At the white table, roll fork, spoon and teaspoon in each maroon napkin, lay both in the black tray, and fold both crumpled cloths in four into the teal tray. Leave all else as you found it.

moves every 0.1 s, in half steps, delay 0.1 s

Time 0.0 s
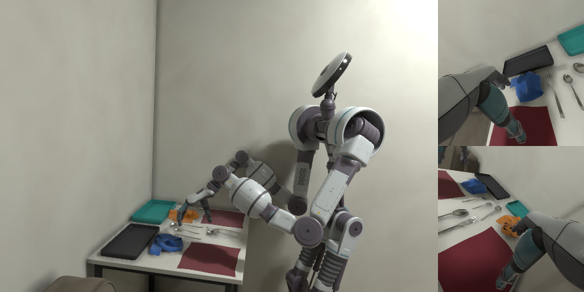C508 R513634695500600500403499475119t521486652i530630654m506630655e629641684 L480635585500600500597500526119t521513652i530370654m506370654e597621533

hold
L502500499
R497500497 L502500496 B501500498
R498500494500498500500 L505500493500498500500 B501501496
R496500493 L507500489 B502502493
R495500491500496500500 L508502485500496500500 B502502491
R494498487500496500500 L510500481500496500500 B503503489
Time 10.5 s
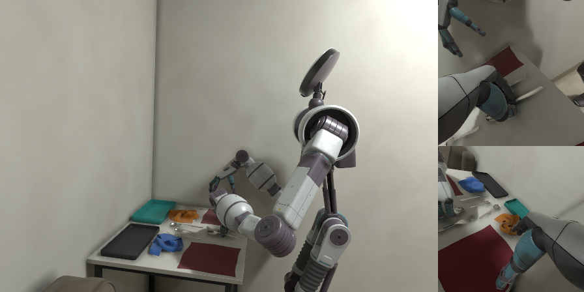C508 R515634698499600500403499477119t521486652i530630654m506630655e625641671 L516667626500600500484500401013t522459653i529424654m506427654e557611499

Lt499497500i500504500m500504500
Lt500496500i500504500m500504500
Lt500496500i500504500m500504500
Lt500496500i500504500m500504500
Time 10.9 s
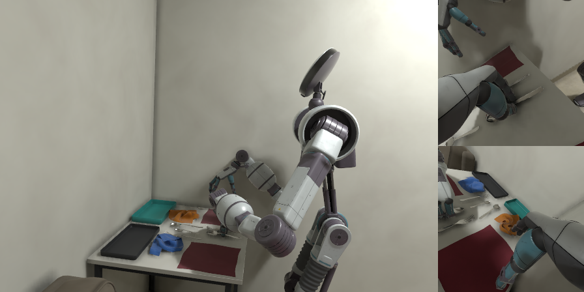C508 R515634698499600500403499477119t521486652i530630654m506630655e625641671 L516667626500600500484500401004t521455653i529430654m506432654e557611499

Lt500501500i500504500m500499500
Lt500499500i501500500m500501500
Lt500495498i500501499m500502499
Lt501491497i500503498m500503498
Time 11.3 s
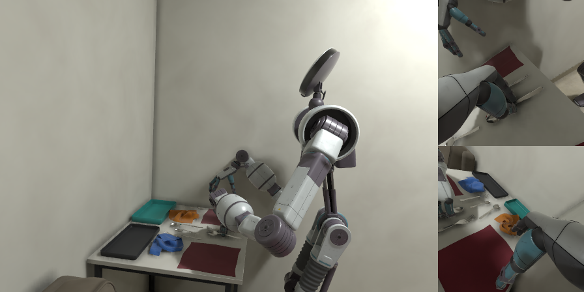C508 R515634698499600500403499477119t521486652i530630654m506630655e625641671 L516667626500600500484500401004t521456653i530431655m506432655e557611499

Lt501489497i500505498m500504498
Lt501491497
Lt501492498
hold
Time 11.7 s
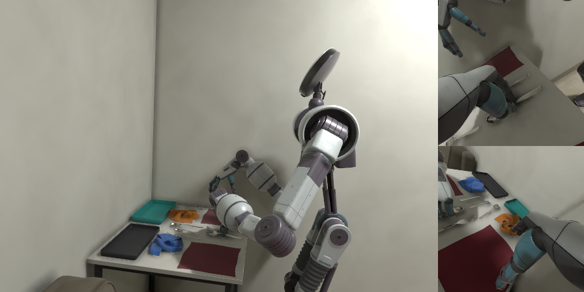C508 R515634698499600500403499477119t521486652i530630654m506630655e625641671 L516667626500600500484500401001t522453653i530431654m506432654e557611499

hold
L500494500
L500486500
L500476500
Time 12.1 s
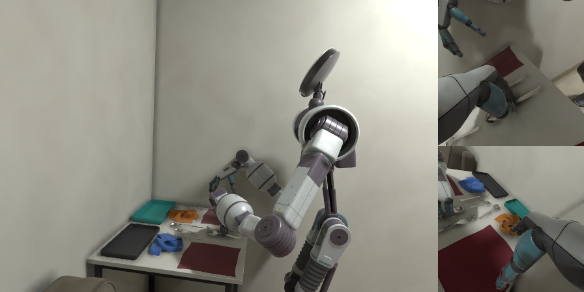C508 R515634698499600500403499477119t521486652i530630654m506630655e625641671 L516665626500600500484500401000t522450652i530434653m506434654e557610499

L499472498t500499500i499500500m500501500
L496466495t500498499i500501500
L495466491t499504501i500498501m500499501
L496476493t499500501i500502501m500500501
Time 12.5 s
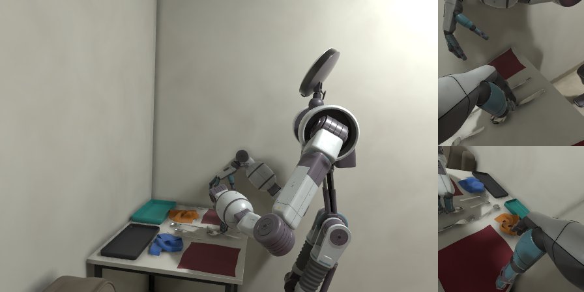C508 R515634698499600500403499477119t521486652i530630654m506630655e625641671 L516659625500600500484500401000t522449652i530433654m506435654e555608497

hold
Lt500498501i500503500
Lt500499500m500501500
Lt501497499i500502499m500502499
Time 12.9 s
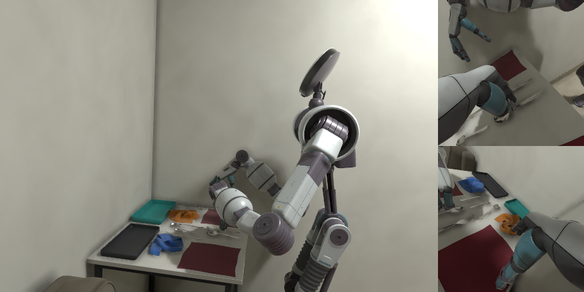C508 R515634698499600500403499477119t521486652i530630654m506630655e625641671 L516657625500600500484500401000t521451653i530434655m506435655e555608497

L501506502t501500499i500499499m500498499
L502510506i500500499m500498500
L502510506t500505500i500496500m500493500
L500506503t500503501i500497501m500496501
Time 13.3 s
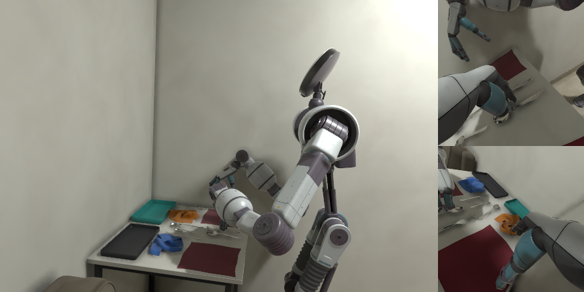C508 R515634698499600500403499477119t521486652i530630654m506630655e625641671 L516659626500600500484500401000t521451653i530433654m506433654e555609498

L500506500t500506501i500494501m500494501
L502508499t500507500i500492500m500493500
L502514499t500510500i500490500m500490500
L500520500t500509500i500491500m500491500
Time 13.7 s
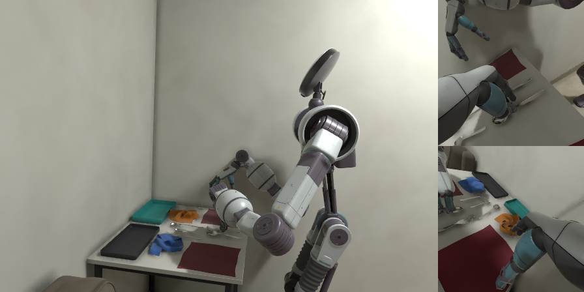C508 R515634698499600500403499477119t521486652i530630654m506630655e625641671 L516660625500600500484500401011t521457653i530426654m506426654e556609498

L500524500
L500524500
L500522500
L500518500
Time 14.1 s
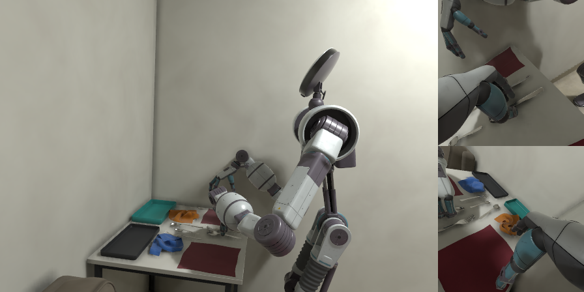C508 R515634698499600500403499477119t521486652i530630654m506630655e625641671 L516665625500600500484500401026t521465653i530419655m506419655e557610499

L500514500
L500510500
hold
hold
